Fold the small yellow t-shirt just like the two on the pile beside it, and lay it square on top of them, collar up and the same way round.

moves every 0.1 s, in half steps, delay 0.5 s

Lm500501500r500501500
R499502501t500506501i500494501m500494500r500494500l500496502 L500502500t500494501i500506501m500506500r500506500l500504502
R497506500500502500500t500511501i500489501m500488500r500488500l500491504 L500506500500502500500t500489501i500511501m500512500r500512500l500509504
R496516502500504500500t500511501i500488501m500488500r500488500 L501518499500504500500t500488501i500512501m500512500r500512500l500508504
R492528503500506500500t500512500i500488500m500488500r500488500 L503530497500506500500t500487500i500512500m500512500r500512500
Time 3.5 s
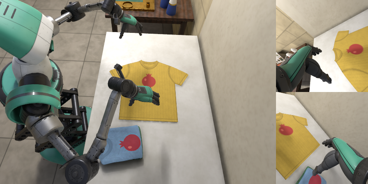C558 R509689357501600500596499527096t515488623i521606624m504606625r487607622l472604602e453682282 L494685463500600499404500473096t515512623i521394624m504394625r487393622l472396602e409677503

R487540505500508500500t500503500i500499500m500499500r500494500l501495503 L507544496500508500500t500497500i500501500m500501500r500506500l501505503
R486546506500510500500t500510501i500496500m500498500r500494500l501494503 L508552494500510500500t500490500i500505500m500503500r500506500l501507503
R485552507500510500500t500503500m500497500r500498500l501493503 L507558493500512500500t500497500i500502500m500503500r500502500l500507502
R483554509500512500500t500504500m500495500r500496500 L508560494500512500500t500496500i500504500m500505500r500504500l500504501
R482556508500512500500t500501500i500496500m500495500 L508560494500512500500i500503500m500505500r500502500
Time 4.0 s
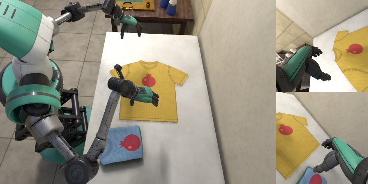C558 R508691357501600500597499526083t515498624i521595626m504596625r488596622l472597606e452682282 L494687463500600500403500474082t515502624i521405626m504404625r488404622l472403606e409678503

R483556506499512501500t500505500m500498500r500498500 L508560494500510500500t500489500i500505500m500502500
R485556507499510501500t501517499i500491500m500496500 L508558494500510500500t500499500i500501500m500502500
R485554507500512500500t500501500i500499500m500499500 L508560494499512499500t500494500i500503500m500502500
R485554507500512500500t500496500m500499500l499502499 L508560494499512499500t500505500i500499500m500501500
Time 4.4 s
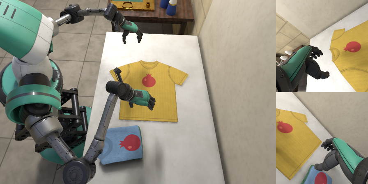C558 R506700359501600500598499519068t515507625i521589626m504591625r488588622l473590609e450684280 L496698462500600500402500481067t515492624i521411626m504410625r488412622l473411609e407682503

R483554506500512500500t499491500 L507558496500512500500e492514500
R483554506500510500500 L508558494500512500500e493512499
R485554507500510500500i500501500l499502499 L508558494500512500500
R485550507500510500500l500502499 L507554493500510500500
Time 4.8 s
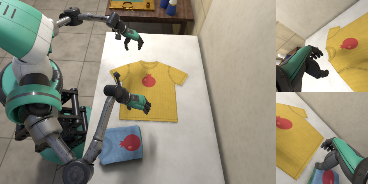C558 R502712360500600500599500511058t515513625i521584626m504587625r488586622l473588610e448687280 L497710461500600500401500489057t515487625i521416626m504414625r488414622l473412609e404687503

R487544505499510501500l500502499 L507546496500508500500
R490530504 L506534497499506499500
R494518503500504500500l499503499 L501520499499504499500
R496508502 L500510500
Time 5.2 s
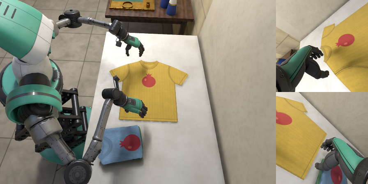C558 R499724362500600500600500502061t515509625i521585626m504585625r488586622l473587610e447691280 L499723460500600500400500498061t515491625i521415626m504415625r488414622l473412609e403690503

R500502500
R500500500
hold
hold
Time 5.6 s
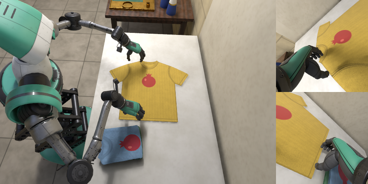C558 R496733363500600500600500496062t515509625i521585626m504585625r488586622l474585610e447695282 L501733458500600500400500504062t515491625i521415626m504415625r488414622l473412609e402694502

R500504500 L499502499
R500510500 L500510497
R499518501 L500518494
R499522501499500499500 L500522494
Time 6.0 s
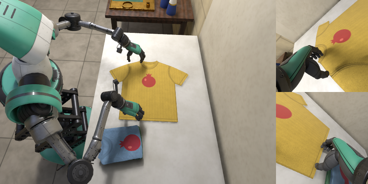C558 R496734363500600500600500495062t515509625i521585626m504585625r488586622l473585610e447696282 L501734458500600500400500505062t515491625i521415626m504415625r488414622l473412609e402694502

R499522501 L500522494
R499520501 L498518496
R500512500 L498512496
hold
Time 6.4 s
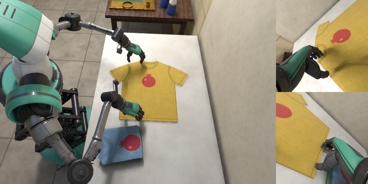C558 R496736363500600500600500495062t515509625i521585626m504585625r488586622l473585610e446696282 L501736458500600500400500505062t515491625i521415626m504415625r488414622l473412609e402695501

R500500500
hold
hold
R500500500 L500500500
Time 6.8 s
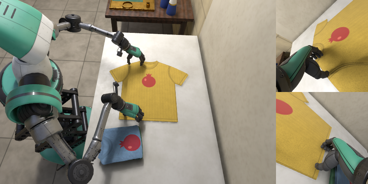C558 R496740364500600500600500495062t515509625i521585626m504585625r488586622l473585610e446697282 L501740457500600500400500505062t515491625i521415626m504415625r488414622l473412609e402696501

R500504500 L500504500
R500506500 L500506500
R500506500 L500506500
R500506500 L500506500
R499508499 L500506500
L500506500
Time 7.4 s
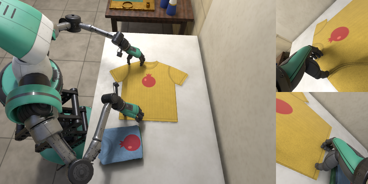C558 R496740364500600500600500495062t515509625i521585626m504585625r488586622l473585610e446697283 L501740457500600500400500505062t515491625i521415626m504415625r488414622l473412609e402697501

L500508500
L500508500
L500508500501500501500
hold
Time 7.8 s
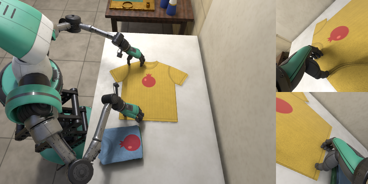C558 R496741364501600500600499495062t515508624i521585626m504585625r488586622l473585610e446698283 L501742457500600500400500505062t515491625i521415626m504415625r488414622l473412609e402697500

hold
Rt500503500i500497500m500497500r500497500l499503499 L499508501t500497500i500503500m500503501r500503500l500503500
Rt500505500i500496500m500495500r500495500l499501499 Lt500495500i500504500m500505500r500505500l500505500
Rr500495500l499501499 Lr500505500l500505500
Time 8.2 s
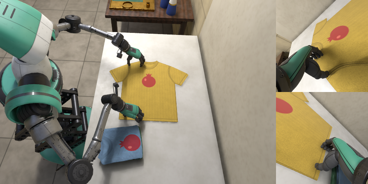C558 R496741364501600500600499495062t515508624i521585626m504585625r488586622l473585610e446698282 L501742457501600500400501505062t515492625i521415626m504415625r488414622l473412609e401697500

Rt500505500i500496500m500495500r500495500l499502499 Lt500496500i500505500m500505500r500505500l500504500
Rt500505500i500495500m500495500r500495500l499503498 Lt500496500i500505500m500505500r500505500l500505500
Rm500495500r500495500l499504498 Lt500496500r500505500
R500506500t500505500i500495500m500495500r500495500l499508498 Lt500496500i500505500m500505500r500505500l500504500
Rt500505500i500495500m500495500r500495500 Lt500496500i500505500m500505500r500505500l500505500
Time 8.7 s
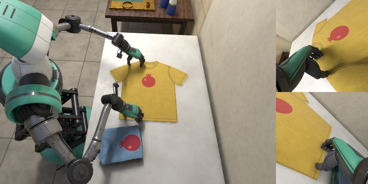C558 R496741364501600500600499495059t515510624i521583626m504583625r488582622l473583611e446698282 L501742457501600500400501505058t515490625i521417626m504417625r488417622l473416609e401698500

Rt500505500i500495500m500496500r500495500 Lt500495500i500505500r500505500
Rt500505500i500494500m500496500r500495500l500503499 Lt500495500i500505500m500504500r500505500l500504500
Rt500505500i500494500m500496500r500495500 Lt500495500i500505500m500504500r500505500l500505500
Rt500505500i500494500m500496500r500495500 L500506500t500495500i500506500m500504500r500505500l500505500
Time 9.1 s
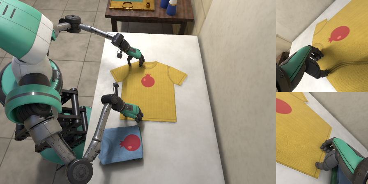C558 R496741364501600500600499495051t515512624i521579626m504578625r488576622l473582611e446698282 L501742457501600500400501505051t515487625i521420626m504422625r488423622l473421609e401698500

Rt500505500i500494500m500496501r500495500 Lt500495500i500506500m500504500r500505500l500505500
Rt500505500i500494500m500496501r500495500 L499508501t500494500i500506500m500504500r500505500l500505500
Rt500505500i500494500m500495500r500495500 L499508501t500494500i500506500m500504501r500505500l500505500
Rt500505500i500493500m500494500r500495500 Lt500494500i500506500m500504501r500505500l500505500
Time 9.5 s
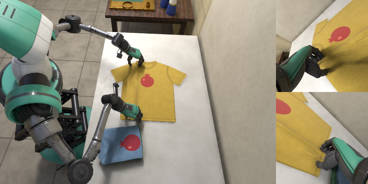C558 R496741364501600500600499495043t515516624i521574626m504573625r488570622l472590609e446698283 L501742457501600500400501505043t515483625i521424626m504427625r488429622l473427609e401698500

Rt500505500i500493500m500494500r500495500 Lt500494500i500506500m500505500r500505500l500505500
Rt500506500i500493500m500495500r500495500 Lt500494500i500507500m500506500r500505500l500505500
Rt500506500i500493500m500495500r500495500 Lt499494500i500507500m500506500r500505500l500505500
Rt500506500i500492500m500495500r500494500 Lt499494500i500507500m500505500r500505500l500506500
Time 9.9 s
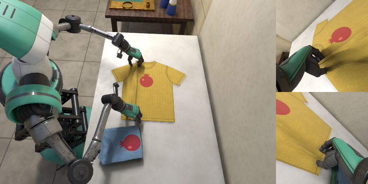C558 R496741364501600500600499495033t515520625i521568626m504568626r488564622l472590609e446698283 L501742457501600500400501505032t515478625i521430626m504431625r488436622l472433609e402698500

Rt500506499i500492499m500495500r500494500 Lt500493500i500507500m500506500r500505500l500506500
Rt500506500i500491499m500495500r500494500 Lt500493499i500507499m500505499r500505500l500506500
Rt500506500i500492499m500495500r500494500 Lt500493499i500508499m500505500r500505500l500506500
Ri500493499m500495500 Lt500493499i500507499m500505500r500505500l500505500
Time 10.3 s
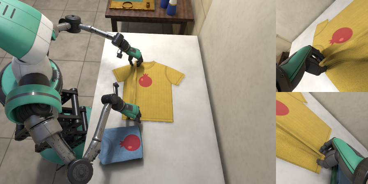C558 R496741364501600500600499495021t515525625i521561626m504561625r488558622l472590609e446698283 L501742457501600500400501505020t516472625i521437626m504437626r488442622l472439609e402698500

R500506500t500507499m500495500 Lm500505500r500504500
R500506500t500503499m500495500 L499508501t500498499i500501499m500506499
Rt500505499i499499500m500499500 Lm500506499
Rt501517495i499493498m500497498 Lt500494499i500504499m500501499
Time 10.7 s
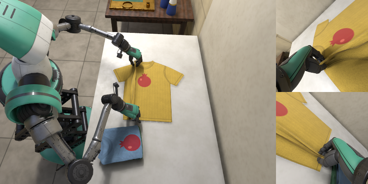C558 R496741364501600500600499495009t515530625i521552626m504555625r488551622l472590609e446698283 L501742457501600500400501505006t515465625i521444626m504444625r488448622l472447609e402697500

Rt503528489i498487494m500495496r500499500l500499500 Lt501482495i499510497m500503498
Rt504534485i498482492m501492495 Lt502471489i499516494m500506496
Lt503465483i498519491m501509495
R500506500 Lm501509495
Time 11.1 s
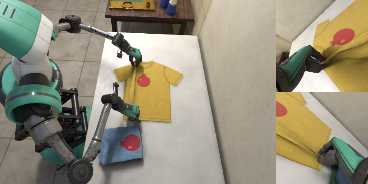C558 R496741364501600500600499495004t515531625i522550625m504550626r488548622l472590609e446698283 L501742457501600500400501505004t516465625i521446626m504448626r488452622l472451609e402697500

hold
R500508500t504533485
hold
Rm499491496
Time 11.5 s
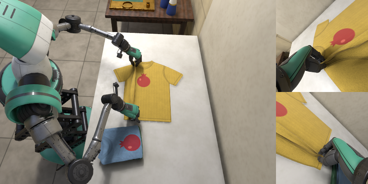C558 R496741364501600500600499495002t515534625i520550626m505551625r488546622l473587610e446698283 L501742457501600500400501505001t516463625i522446626m504447626r488452622l472451609e402697500

R500506500
hold
Rt504534485i498482491
hold
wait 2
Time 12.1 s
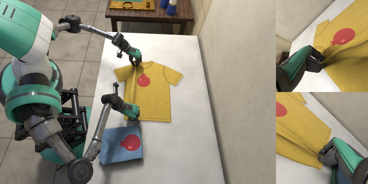C558 R496741364501600500600499495002t514534625i520550625m504551625r488546622l473586610e446698283 L501742457501600500400501505001t517462625i524446626m505447626r488452622l472451609e402697500

R501508499
hold
hold
R500506500
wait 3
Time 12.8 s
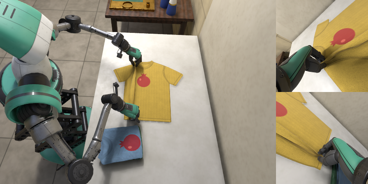C558 R496741364501600500600499495001t515534625i523550625m503550625r488546622l473586610e446698283 L501742457501600500400501505001t517462625i524446626m505447626r488452622l472451609e402697500

hold
hold
R500508497
hold
hold
R500506500
hold
R500508500
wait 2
R501506499500500503500
R501502499 L501504499499502501500
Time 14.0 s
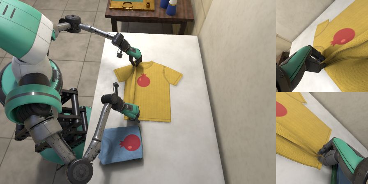C558 R496741364501600500600499495001t515534625i523550625m503550625r488546622l473586610e446698283 L501742457501600500400501505001t517462625i524446626m505447626r488452622l472451609e402697500

R503498500 L501498499
R503492500 L503492500500500500500
R506482500500500497500 L504482501500500497500
R506472500t504533485 L504472501t502467484
R508462500500500494500m502490495 L503464503501498496500
R510458501500498494500 L504458501500498494500
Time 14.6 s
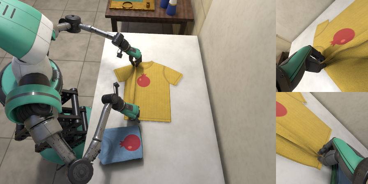C558 R496741364500600500600500495001t515534625i523550625m503551626r488546622l472587610e446698283 L501742457500600500400500505001t517462625i524446626m505447626r488452622l472451609e402697500

R513452501498498493500 L504452501498498493500
R513450501498498493500 L504448501500498492500
R511446500501496493500 L501448501501496493500
R513446498501496493500 L499448499501496493500
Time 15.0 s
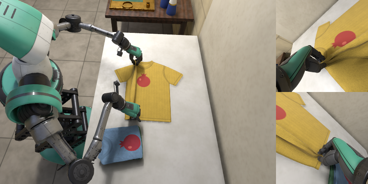C558 R497737364501600500600499495001t515534625i523550625m503551626r488546622l472587610e446697283 L502738457501600500400501505000t517462625i524446626m505447626r488452622l472451609e402697501

R513446498500496492500 L496446499500496492500
R513446498500494492500 L493446499500496492500
R514446500501492490500 L490446499500494492500
R517444500500490489500 L487444499500490492500
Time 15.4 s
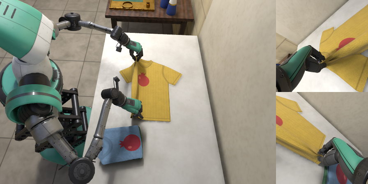C558 R500727364506600499600494496001t515534625i523550625m505551626r488546622l472587610e448695283 L503728458507600500400507503000t517462625i524446626m505447626r488452622l472451609e402694502

R521446498500488489500 L484444496501488490500e495482509
R524446498501488490500i496481491 L482446496501488490500e495482509
R524446498501486490500 L479448496501486490500e496484507
R523446499501486490500 L477448495501486490500
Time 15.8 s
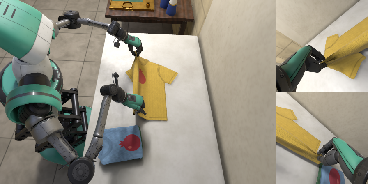C558 R503716364512599500599488500001t515534625i523550626m505551626r488546622l472587610e450691283 L502717457513599500401513500000t517462625i524446626m505447626r488452622l472451609e401692503

R524446501503486489500 L477446492501486490500
R525444499503486489500 L477446492503486489500
R525446499504484490500 L476448491503486489500
R523446499504484490500 L477446492503486491500
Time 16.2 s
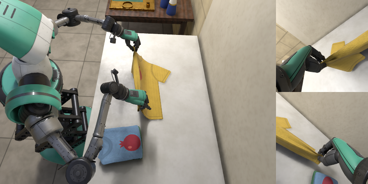C558 R508704364520598502598480509001t515535625i522551626m505551626r488546622l472587610e450687282 L499705457520598502402520492000t517462625i524446626m505447626r488452622l472451609e400688504

R520448500503486491500 L477446489503486491500
R520448500503488491500 L478448488503486491500
R520448500503486491500 L476450485504486493500
R518448498503486491500 L476448485504486493500
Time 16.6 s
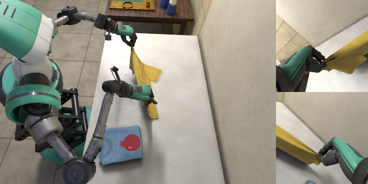C558 R513693364527596505594473518001t515535625i521551626m505551626r488546622l472588610e450684281 L495694456528596505406528482000t517462625i524446626m505447626r488452622l472451609e401686505

R518448495503486491500 L473448482504486493500e531474488
R517450497504486490500 L474450481504484493500e535472486
R516450498505486491500 L473450479504484493500e536470485
R516452498504486493500 L473452479504486493500e532462484
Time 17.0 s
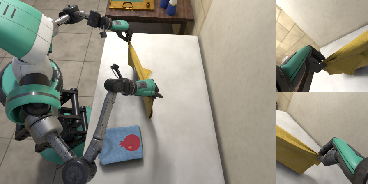C558 R518680364533594511589466529001t515535624i521551626m505551626r488546622l472588610e451681280 L489681453533594511411535472000t516462625i524446626m505447626r488452622l472451609e406682504

R516454498504486493500 L474454481503486494500e525448488
R513458498503486494500 L476460482503486494500e513432495
R508466500501488496500 L477466484503488497500e501420499
R507468498504492496500 L481470488503490497500e492420500
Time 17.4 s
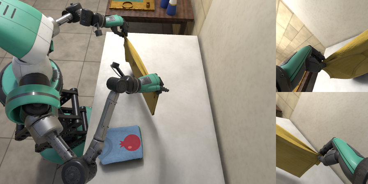C558 R522671364537592515584460536001t516535624i521552626m505551626r488546622l472588610e451679280 L485672450537592516416540464000t516462625i524446626m505447626r488452622l472451609e411678502

R504478498503494497500 L487478490501494499500e489438500
R504484498501494499500 L490486493500496497500e489454497
R503490500 L493490496500496500500e494470497
R503494500501498499500 L496494499500498500500e497484497
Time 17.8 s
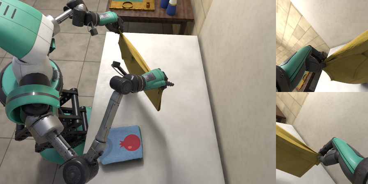C558 R525662363538590521579456543001t516535624i521552626m505551626r488546622l472588610e452678281 L479663446539590522421545457000t516461625i524446626m505447626r488452622l472451609e416668499

L499496499e499492499
hold
hold
hold
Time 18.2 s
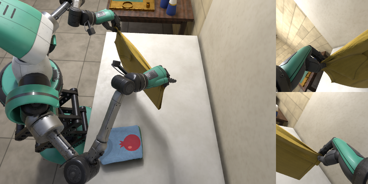C558 R526658363539589524576454546001t516535624i521552626m505551626r488546622l472588610e453677282 L477658443540588524424547454000t516461625i524446626m505447626r488452622l472451609e414654499

hold
hold
hold
hold
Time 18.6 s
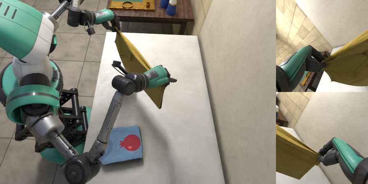C558 R526657363539589525575454546001t516535624i521552626m505551626r488546622l472588610e454678282 L476658443539589524424546454000t516461625i524446626m505447626r488452622l472451609e414652498

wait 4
R499500501499500499500 L499502501501498499500
R499502504 L500502503e493488502
R503504506499500499500 L504504504e487488507
R507508507 L507506507e489488506
R512512508 L513512510e489496506
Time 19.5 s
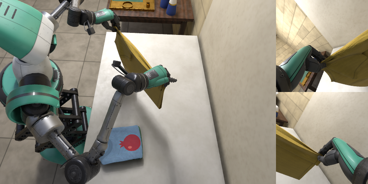C558 R526657363539589525575454546001t516535624i521552626m505551626r488546622l472588610e454678282 L476658443539589524424546454000t516461625i524446626m505447626r488452622l472451609e414652498

R516516510 L516516512e489500509
R522518512 L520520514499500499500e486500509
R523520514 L522520515e487500507
R523524516 L523522516
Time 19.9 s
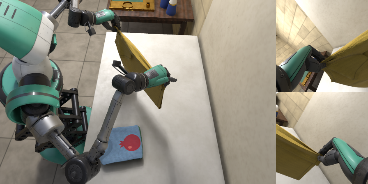C558 R527658364540588524575453547001t516535624i521552626m505551626r488546622l472588610e454678282 L477659444540588525425547454000t516461625i524446626m505446626r488452622l472451609e412650499

R524526515 L524524515
R524524515 L524526515
R524526515 L522526515499500501500
R523526514 L522526515
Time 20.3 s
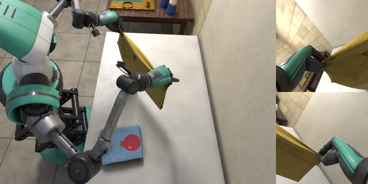C558 R530661367540588524575453547001t516535624i521552626m505551626r488546622l472588610e455679284 L481662446540588525425547454000t516461625i524446626m505446626r488452622l472451609e410650500

R523526514 L523526516
R523526514 L524526515
R524526515 L523526514
R524526515 L523526514
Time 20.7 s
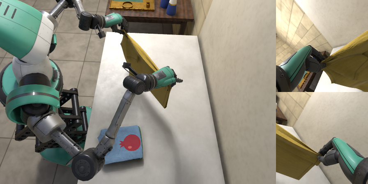C558 R535667370540589524575454547001t516535624i521552626m505551626r488546622l472588610e457681287 L486667449540588525425547454000t516461625i524446626m505446626r488452622l472451609e409652501

R523526514 L522524515
R522526515 L522524515e497506503
R523526514 L522524515
R523526514 L522526515
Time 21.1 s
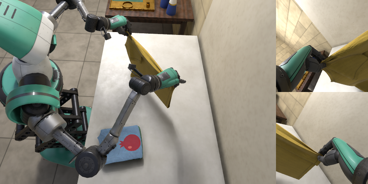C558 R541672373540589524575453547001t516535624i521552626m505551626r488546622l472588610e459684290 L491673453540588525425547453000t516461625i524446626m505446626r488452622l472451609e409655502

R523526514 L524526515e503524503
R523526514 L524526515e503520500
R523526514e506514520 L523524516
R523524514 L522524515
